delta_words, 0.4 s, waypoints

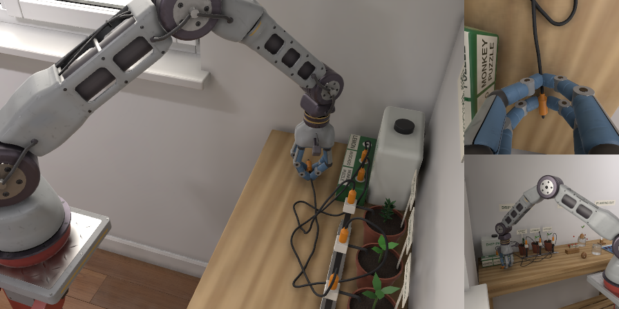R 195 784 893, 1 100 -2, -100 1 7, 0, tips 19 -3 144, 18 5 145, -18 12 145, -18 -11 145. Base. Camera 809, 0 63 77, 100 0 0

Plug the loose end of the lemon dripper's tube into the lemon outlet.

R right 12 up 52 away 15 tipnear 17 ccw 15 tipright 13t499536470i500449448m500448453r500551452 B500500500
